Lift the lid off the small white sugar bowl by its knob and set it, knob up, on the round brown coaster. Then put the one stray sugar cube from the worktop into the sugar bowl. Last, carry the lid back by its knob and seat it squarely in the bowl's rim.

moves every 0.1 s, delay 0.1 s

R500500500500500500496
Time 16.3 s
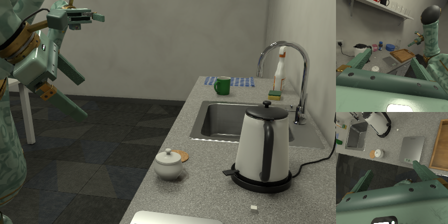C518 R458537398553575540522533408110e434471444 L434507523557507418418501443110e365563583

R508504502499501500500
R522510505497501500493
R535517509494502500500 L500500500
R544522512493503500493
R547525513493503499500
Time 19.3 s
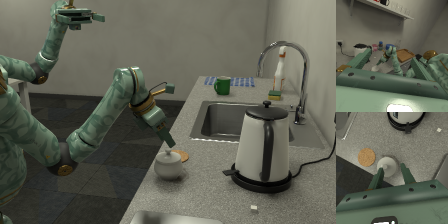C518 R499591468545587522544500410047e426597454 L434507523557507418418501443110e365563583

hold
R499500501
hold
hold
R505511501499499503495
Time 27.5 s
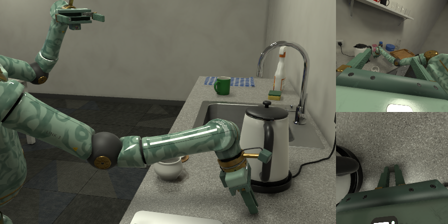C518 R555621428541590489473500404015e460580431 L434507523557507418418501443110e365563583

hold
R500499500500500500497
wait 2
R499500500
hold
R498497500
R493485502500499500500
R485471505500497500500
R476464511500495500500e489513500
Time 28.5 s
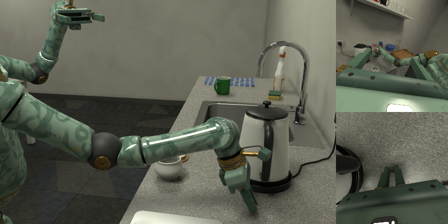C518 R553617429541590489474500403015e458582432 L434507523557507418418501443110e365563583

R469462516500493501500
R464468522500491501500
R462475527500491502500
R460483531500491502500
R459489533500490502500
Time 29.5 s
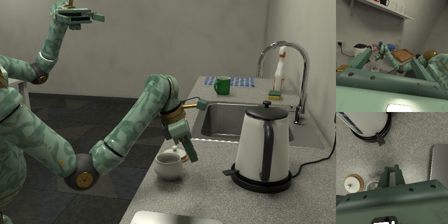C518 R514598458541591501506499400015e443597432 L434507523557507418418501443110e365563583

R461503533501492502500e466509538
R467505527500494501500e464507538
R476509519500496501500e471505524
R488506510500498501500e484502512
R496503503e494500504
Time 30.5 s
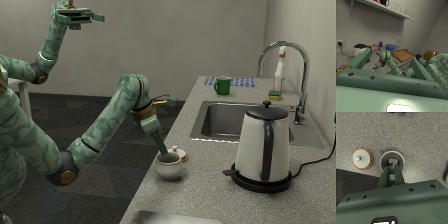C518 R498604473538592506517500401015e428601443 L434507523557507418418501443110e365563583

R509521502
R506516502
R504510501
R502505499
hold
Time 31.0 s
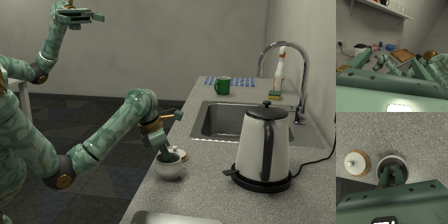C518 R502613474538592506517500401015e426602444 L434507523557507418418501443110e365563583

hold
hold
R499499500500500500507
hold
R500500500
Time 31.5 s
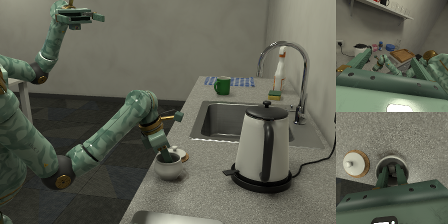C518 R502613474538592506517500401022e426602444 L434507523557507418418501443110e365563583

hold
R496490499
R488472498
R486463504500496499503e506493511
R489464518500489499500e500486529
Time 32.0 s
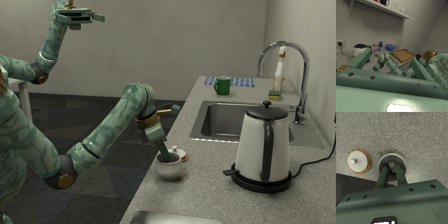C518 R498604474539592507519500402025e428601445 L434507523557507418418501443110e365563583

R495476531500484500509
R502491540500482500500
R507503542501481500510
R509508542501481499500
R509511539501482499500e508492505
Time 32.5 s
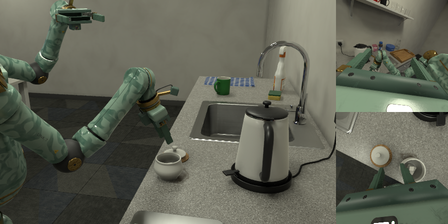C518 R499599492535592518547500412044e430595454 L434507523557507418418501443110e365563583

R509515532501486499500e511496498
R507513521501491499500e506498499
R503507509502496499500
R500501502501498499503
hold
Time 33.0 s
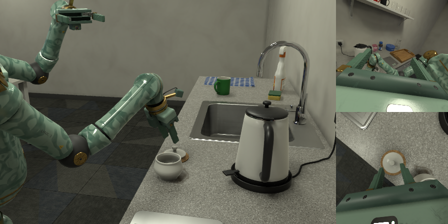C518 R502605504532591525563500422045e433592455 L434507523557507418418501443110e365563583

hold
hold
hold
hold
R504511502500501500494
R508521505500501500485
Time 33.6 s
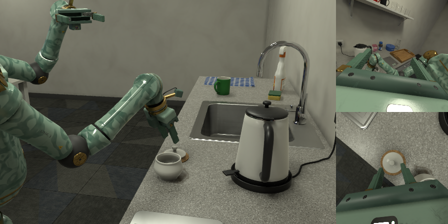C518 R503605504532591525563499422046e433592456 L434507523557507418418501443110e365563583

R508522506e500501499
R506517505501500500500e504502494
R504511502e503501495
R502506501e501500498
hold
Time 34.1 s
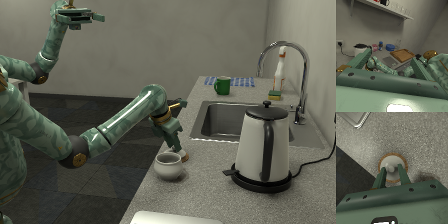C518 R506614506532591525562500422032e433592455 L434507523557507418418501443110e365563583

hold
hold
R499500500500500500468
hold
hold
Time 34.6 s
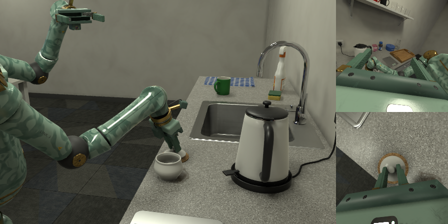C518 R506615507532591525562500422019e433592455 L434507523557507418418501443110e365563583

hold
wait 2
R499484499
R499469496500502500500
R497461488500504500500
R493461478500505500500
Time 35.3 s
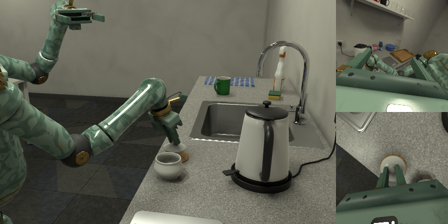C518 R506607506533591525560500420019e435591455 L434507523557507418418501443110e365563583

R490469466500506500500
R487481458499506501500
R485492455499506501500
R485499455500506501500e510513451
R487503462500504501500
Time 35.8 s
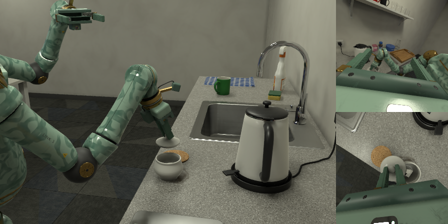C518 R500596486536591521551500414019e441595440 L434507523557507418418501443110e365563583

R490503472499503501500
R495501484
hold
hold
hold
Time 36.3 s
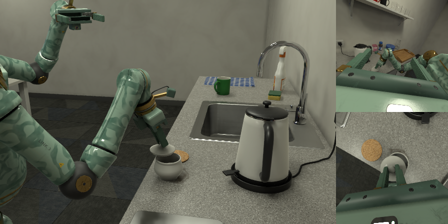C518 R496596476535592519548500412019e444597426 L434507523557507418418501443110e365563583

R506502496
R511504494
R510506494
R505507496
R502508498500500499500
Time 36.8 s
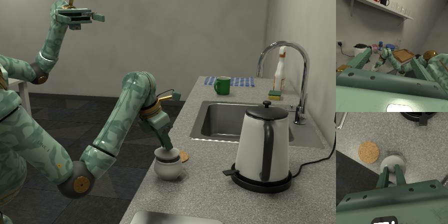C518 R500599474535592519548500412019e441599428 L434507523557507418418501443110e365563583

R500507500
R500506500
R500505500
hold
hold
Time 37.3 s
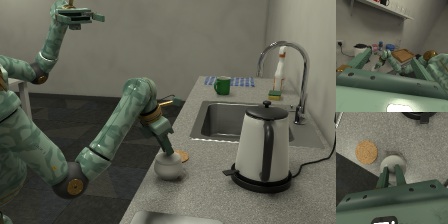C518 R500602474536591520548500412019e437601431 L434507523557507418418501443110e365563583

hold
R500500500500500500518
hold
hold
hold
R496492498
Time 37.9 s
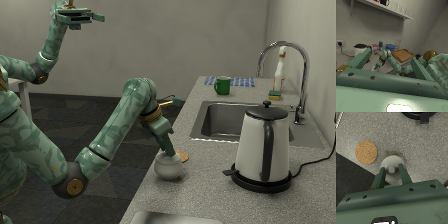C518 R500602474536591520548500412037e437601431 L434507523557507418418501443110e365563583

R492478495501500499500
R489466493502500496500e534483460
R486459493503500494500e543472449
R485463492503499495500e538468456
R488470493502499497500e527472469
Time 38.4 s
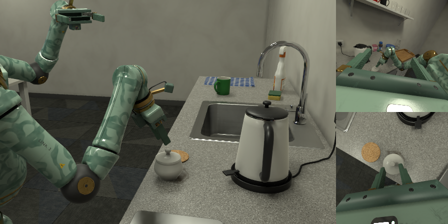C518 R496590472541589522547499412037e449594416 L434507523557507418418501443110e365563583

R492481496e517481483
R496491499501500500500e508491493
hold
hold
R500499499
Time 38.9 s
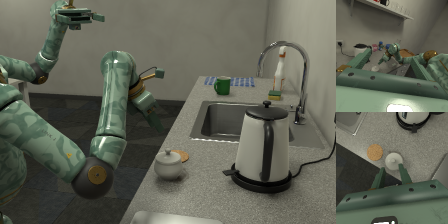C518 R493581470544587524548500412037e457585407 L434507523557507418418501443110e365563583

hold
hold
hold
hold
hold
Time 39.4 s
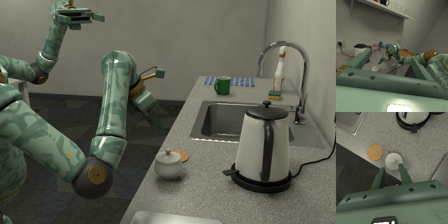C518 R493581470544587524548500412037e457585407 L434507523557507418418501443110e365563583

hold
hold
hold
hold
hold
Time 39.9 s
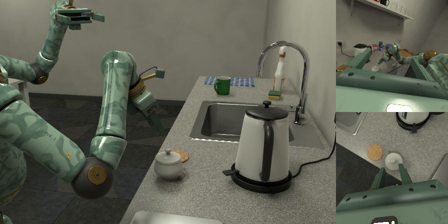C518 R493581470544587524548500412037e457585407 L434507523557507418418501443110e365563583

done
